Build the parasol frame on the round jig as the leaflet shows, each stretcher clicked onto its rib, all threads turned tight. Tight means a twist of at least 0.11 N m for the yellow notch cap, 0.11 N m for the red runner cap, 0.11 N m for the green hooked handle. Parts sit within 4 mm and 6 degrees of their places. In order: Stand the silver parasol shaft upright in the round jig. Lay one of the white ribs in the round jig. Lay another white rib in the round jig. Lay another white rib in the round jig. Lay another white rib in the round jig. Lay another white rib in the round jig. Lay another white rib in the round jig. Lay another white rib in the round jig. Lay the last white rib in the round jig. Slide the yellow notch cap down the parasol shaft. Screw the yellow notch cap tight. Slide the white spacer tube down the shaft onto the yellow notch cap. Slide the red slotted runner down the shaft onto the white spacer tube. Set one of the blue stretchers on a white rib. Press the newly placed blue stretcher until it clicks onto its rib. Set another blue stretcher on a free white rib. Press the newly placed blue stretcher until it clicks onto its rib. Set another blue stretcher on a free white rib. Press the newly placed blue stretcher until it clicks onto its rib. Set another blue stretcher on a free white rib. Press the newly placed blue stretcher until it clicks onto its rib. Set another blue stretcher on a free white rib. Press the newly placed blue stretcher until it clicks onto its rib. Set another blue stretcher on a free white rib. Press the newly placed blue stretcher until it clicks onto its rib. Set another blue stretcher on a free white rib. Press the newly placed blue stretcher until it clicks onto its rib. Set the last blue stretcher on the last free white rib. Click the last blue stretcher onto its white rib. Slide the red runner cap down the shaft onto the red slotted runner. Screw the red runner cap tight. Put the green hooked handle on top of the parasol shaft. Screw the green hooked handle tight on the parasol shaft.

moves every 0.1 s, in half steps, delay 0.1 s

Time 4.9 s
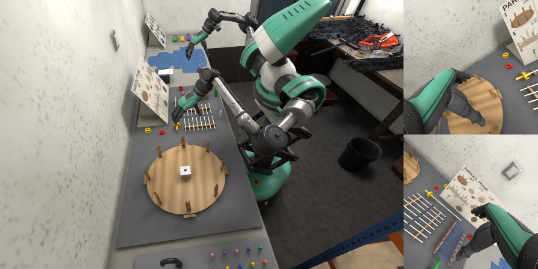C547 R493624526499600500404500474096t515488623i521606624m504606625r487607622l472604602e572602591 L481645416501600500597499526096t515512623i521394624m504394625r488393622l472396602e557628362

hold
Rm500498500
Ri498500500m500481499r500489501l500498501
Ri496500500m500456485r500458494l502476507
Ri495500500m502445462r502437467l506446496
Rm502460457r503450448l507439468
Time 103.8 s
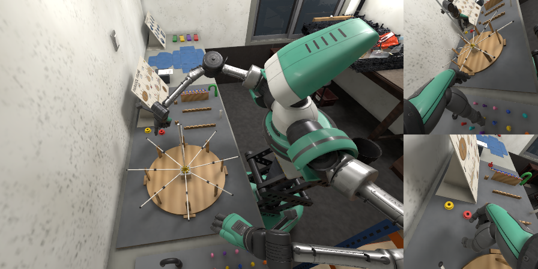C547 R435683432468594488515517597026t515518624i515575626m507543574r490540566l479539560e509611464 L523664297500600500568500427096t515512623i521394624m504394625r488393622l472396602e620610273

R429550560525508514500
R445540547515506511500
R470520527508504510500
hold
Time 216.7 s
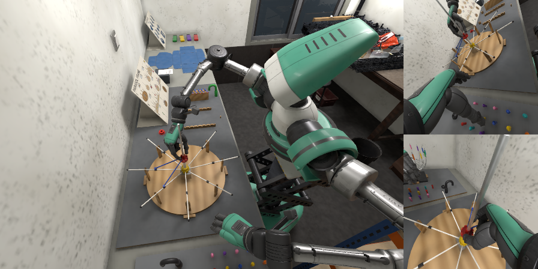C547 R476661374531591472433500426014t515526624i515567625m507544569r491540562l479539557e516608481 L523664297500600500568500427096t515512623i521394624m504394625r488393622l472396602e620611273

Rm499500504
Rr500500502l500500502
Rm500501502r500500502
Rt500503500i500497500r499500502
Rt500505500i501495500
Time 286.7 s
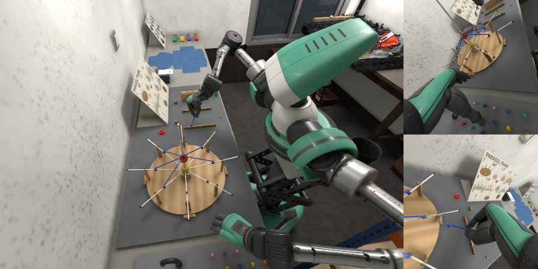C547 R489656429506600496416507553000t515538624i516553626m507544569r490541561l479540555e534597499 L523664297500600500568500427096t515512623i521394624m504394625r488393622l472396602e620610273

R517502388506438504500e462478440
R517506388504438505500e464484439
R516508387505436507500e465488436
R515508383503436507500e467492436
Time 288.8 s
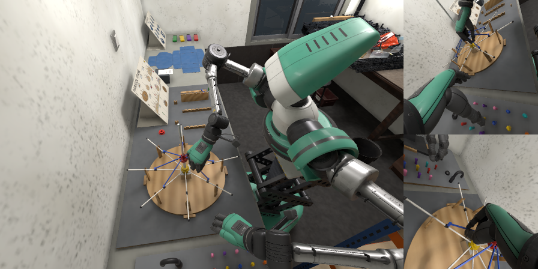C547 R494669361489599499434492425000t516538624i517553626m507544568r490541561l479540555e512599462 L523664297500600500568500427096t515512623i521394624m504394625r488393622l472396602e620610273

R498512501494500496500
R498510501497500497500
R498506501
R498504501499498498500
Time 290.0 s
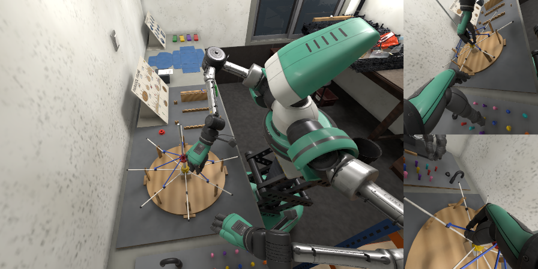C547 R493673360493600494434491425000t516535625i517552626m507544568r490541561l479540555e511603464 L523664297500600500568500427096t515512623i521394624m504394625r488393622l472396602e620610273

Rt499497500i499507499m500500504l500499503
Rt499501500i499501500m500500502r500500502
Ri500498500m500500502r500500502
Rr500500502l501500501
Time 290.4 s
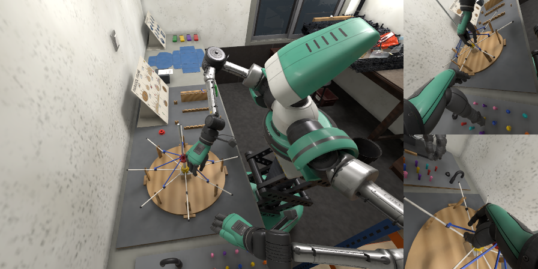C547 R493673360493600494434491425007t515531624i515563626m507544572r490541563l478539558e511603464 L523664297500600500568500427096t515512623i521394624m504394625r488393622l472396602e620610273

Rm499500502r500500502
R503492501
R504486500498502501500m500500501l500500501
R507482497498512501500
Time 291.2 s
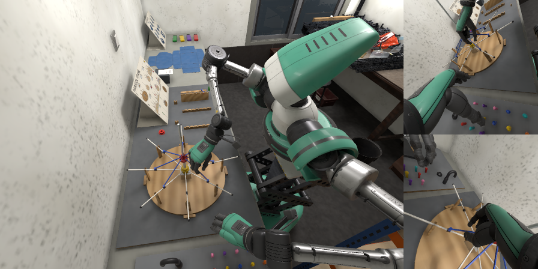C547 R497669359493600494421491440005t515533624i516561625m507544574r490541566l479539560e512600461 L523664297500600500568500427096t515512623i521394624m504394625r488393622l472396602e620610273

R525504488495552498500e501490435
R525508488495552498500
R525510488496552500500
R525512486496552500500
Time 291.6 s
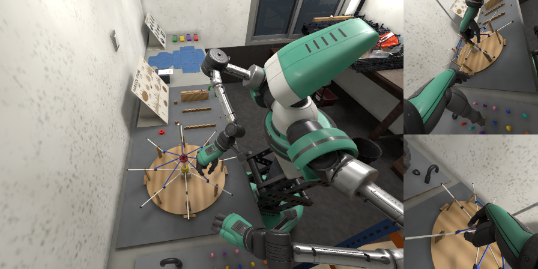C547 R502670356492599493404491475005t515533624i516561625m507544574r490541566l479539560e512598448 L523664297500600500568500427096t515512623i521394624m504394625r488393622l472396602e620610273

R523514487496550500500
R520514490497542499500e507508441
R515514494497530499500e509504456
R509508496497516499500e504506477
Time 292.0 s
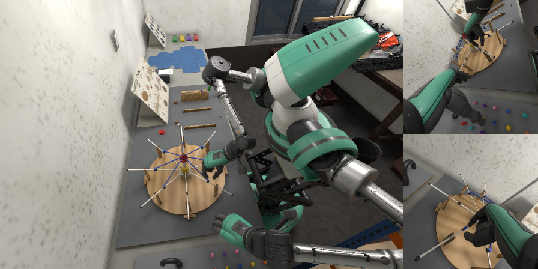C547 R506673354490599493401491508005t515533624i516561625m507544574r490541566l479539560e513600434 L523664297500600500568500427096t515512623i521394624m504394625r488393622l472396602e620610273

R504504499500506500500e501504491
hold
hold
R500504500
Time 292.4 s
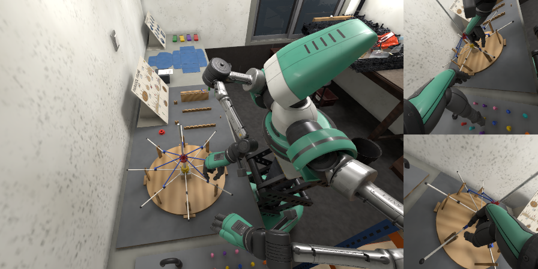C547 R507674354490599493401491513005t515533624i516561625m507544574r490541566l479539560e513600431 L523664297500600500568500427096t515512623i521394624m504394625r488393622l472396602e620610273

R500508500
R500512500
R503516501e491520499
R503518501e488530502
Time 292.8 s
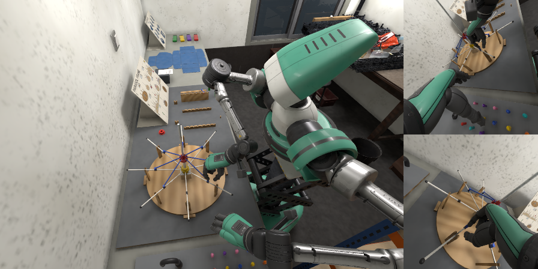C547 R507676353490599493401491513005t515533624i516561625m507544574r490541566l479539560e513601430 L523664297500600500568500427096t515512623i521394624m504394625r488393622l472396602e620610273

R503522503e489532500
R501524502
R503526501
R503522501i499501501
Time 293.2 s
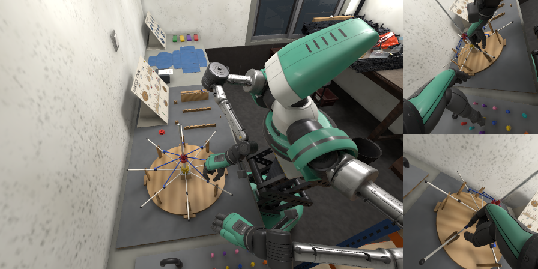C547 R507676354488599492401489513005t515533624i516560625m507544574r490541566l479539560e511605431 L523664298500600500568500427096t515512623i521394624m504394625r488393622l472396602e620610273

R503514501
R503504501
R500494500
R500486500
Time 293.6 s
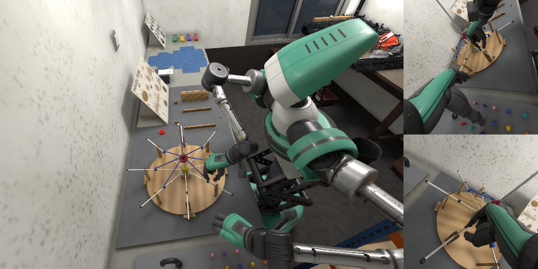C547 R507676353489599493401490513005t515533624i515562626m507544574r490541566l479539560e511605431 L523664297500600500568500427096t515512623i521394624m504394625r488393622l472396602e620610273

R500482500
R501488502
hold
R500498500
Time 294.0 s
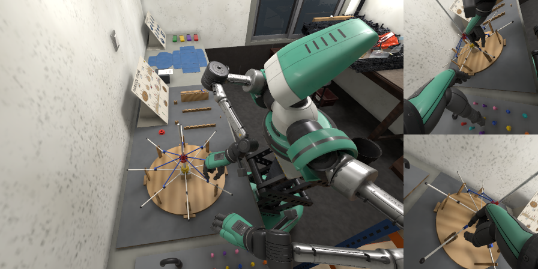C547 R507674354490599493401491513005t515533624i515562626m507544574r490541566l479539560e511605432 L523664297500600500568500427096t515512623i521394624m504394625r488393622l472396602e620610273

hold
R500496500t500501500i500498500
R497484508500506500500
R493466522499514498500
R484450549499528496500e502476533
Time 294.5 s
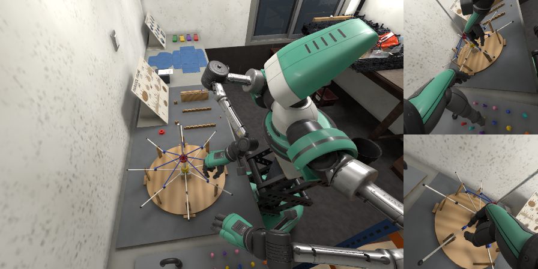C547 R506671355490599493402491516004t515533624i515560626m507544574r490541566l479539560e511604432 L523664297500600500568500427096t515512623i521394624m504394625r488393622l472396602e620610273

R474444578498540494500e502470555
R469452602495548493500e498480578
R467466620494552490500e505474597
R466478629491552486500e518466609
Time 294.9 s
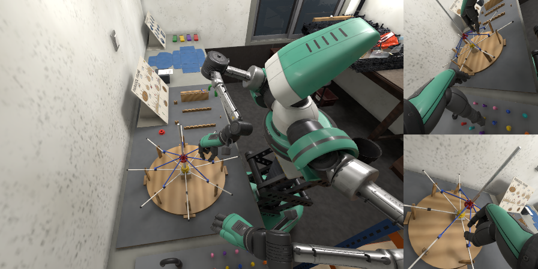C547 R501661372492599492410496544004t515534624i515560626m507544574r490541566l479539560e511599444 L523664297500600500568500427096t515512623i521394624m504394625r488393622l472396602e620610273

R467486633487554488500e527470616
R468492634483554489500e531494625
R471496636481554490500e535516630
R473502637482556492500e542530627
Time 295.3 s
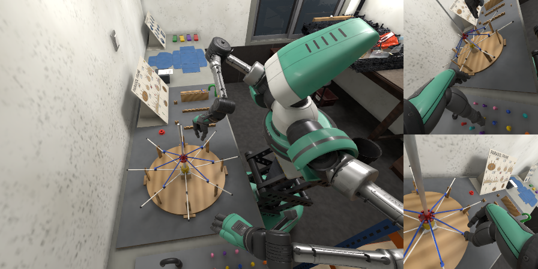C547 R495658400496598483434510574004t515534624i515560626m507544574r490541566l479539560e517594469 L523664297500600500568500427096t515512623i521394624m504394625r488393622l472396602e620610273

R473504637483556494500e552536619
R475508636483554496500e561542609
R477508635487554499500
R479510635491554499500
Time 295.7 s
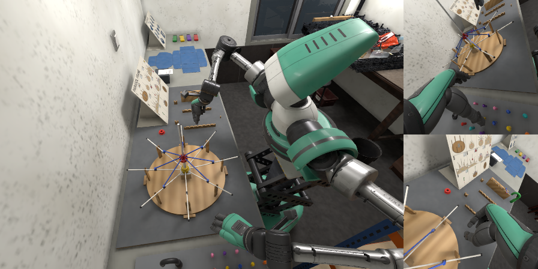C547 R489659428490595472468524592003t515534624i515560626m507544574r490541566l479539560e528602495 L523664297500600500568500427096t515512623i521394624m504394625r488393622l472396602e620610273

R480512632493554498500
R482516631497554499500
R484518631503554497500e553536542
R484520631507554495500e544528530
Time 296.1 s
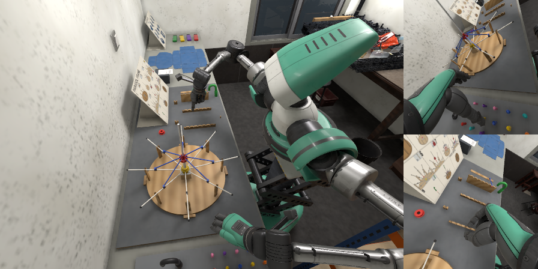C547 R485661456480594473505529596003t515534624i515560626m507544574r490541566l479539560e542613510 L523664297500600500568500427096t515512623i521394624m504394625r488393622l472396602e620610273

R484520631508554493500e534524521
R486522630511554489500e523520515
R488522631514552486500
R490526630513552484500e504504499
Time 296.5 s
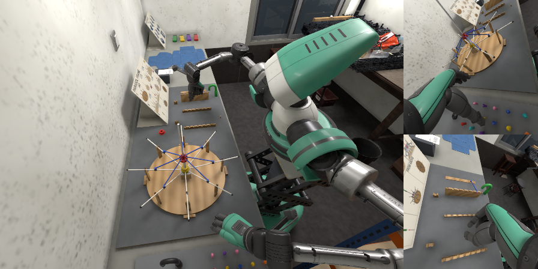C547 R482665483478597486543522588003t515534624i515560626m507544574r490541566l479539560e549618515 L523664297500600500568500427096t515512623i521394624m504394625r488393622l472396602e620610273

R494530629513552482500e493492494
R498532629510552481500e488488492
R505534629509554479500e480488488
R513540628505554481500
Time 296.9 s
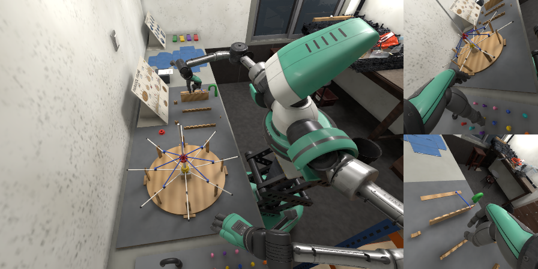C547 R481672511489599498575509566003t515534624i515560626m507544574r490541566l479539560e549618515 L523664297500600500568500427096t515512623i521394624m504394625r488393622l472396602e620610273

R522544624504552481500
R539552613503552486500
R551554598502550489500e494530500 Le500498500
R557550575500544494500
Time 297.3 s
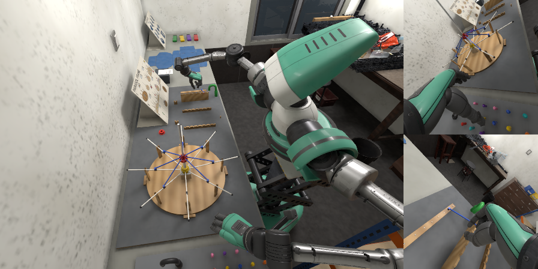C547 R488682535502600501594498533003t515534624i515560626m507544574r490541566l479539560e544619513 L523664297500600500568500427096t515512623i521394624m504394625r488393622l472396602e620610273

R553542548500532496500
R532524522502518499500
hold
R500498500500500500500
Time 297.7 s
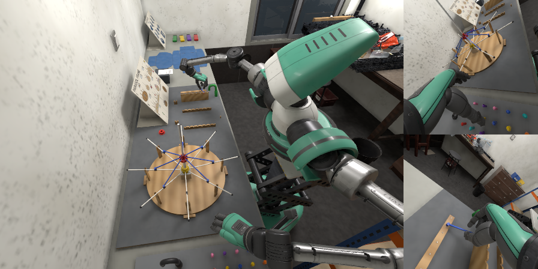C547 R497689544505600500599496513003t515534624i515560626m507544574r490541566l479539560e546624514 L523664297500600500568500427096t515512623i521394624m504394625r488393622l472396602e620610273

hold
hold
R502508499
R503514501
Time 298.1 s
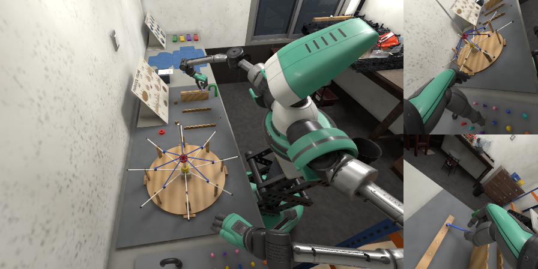C547 R497689544505600500599495514003t515534624i515560626m507544574r490541566l479539560e546624514 L523664297500600500568500427096t515512623i521394624m504394625r488393622l472396602e620610273

R503518501
R503520501
R502518499
R500512500t500503500i501496500
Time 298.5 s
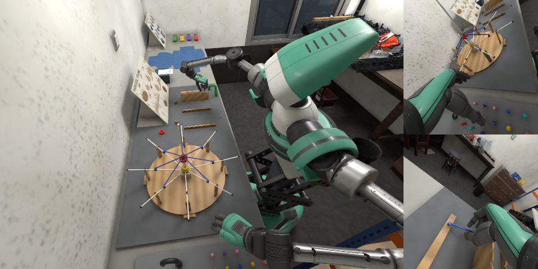C547 R497694544505600500599495514003t515534624i515560626m507544574r490541566l479539560e546625514 L523664297500600500568500427096t515512623i521394624m504394625r488393622l472396602e620610273

Rt500505500i501494500
Rt500505500i501493500
R500500500t500505500i501494499
R500498500t500505500
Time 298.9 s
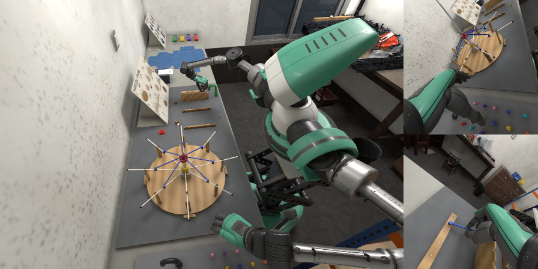C547 R497695544505600500599495514000t515538625i516555626m507544574r490541566l479539560e545625514 L523664297500600500568500427096t515512623i521394624m504394625r488393622l472396602e620610273

R499490498t500503499i501495499l500500499
R494476496501496502500t500505498i500494498m500500497r500500498l500500498
R478460481501482502500t500506498i501492498r500500497l501500497
R462446461498468501500m500500497r500500497
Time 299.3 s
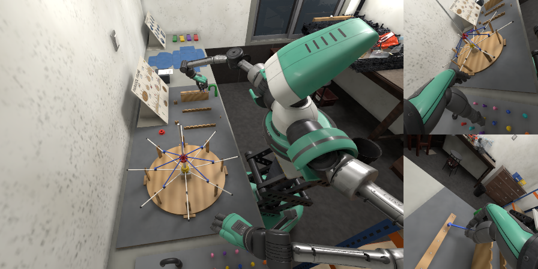C547 R496691543504600500599496516000t515538625i516553626m507544573r490541565l478539558e546625514 L523664297500600500568500427096t515512623i521394624m504394625r488393622l472396602e620610273

R449440434499452503500t501506498m500500497r500500497l500501498e492474497
R445438412500440504500e496464495 Le500500500
R455442393500436506500e505466496
R470448383500434506500e508472499
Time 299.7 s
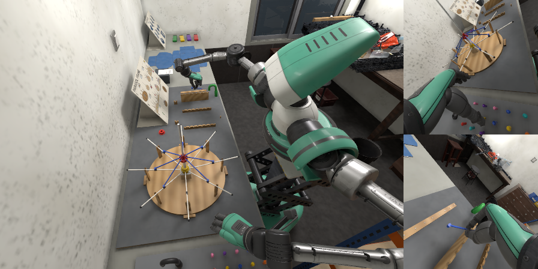C547 R485679528501600501586498552000t515538625i517552626m507544569r490541561l478540556e545619514 L523664297500600500568500427096t515512623i521394624m504394625r488393622l472396602e620609273

R483454378497434508500e511478502
R492460374495434508500e512488504
R500466371493434509500e508498503
R506470371493436509500
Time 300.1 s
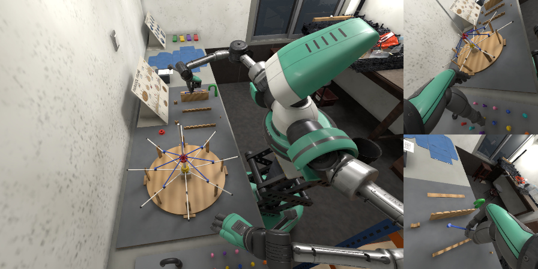C547 R482669502495600499551503586000t515538625i517552626m507544569r490541561l478540556e548615514 L523664297500600500568500427096t515512623i521394624m504394625r488393622l472396602e620610273

R511472372492436507500
R514474370491434505500
R516478368491434504500
R518480369492434501500e473464474
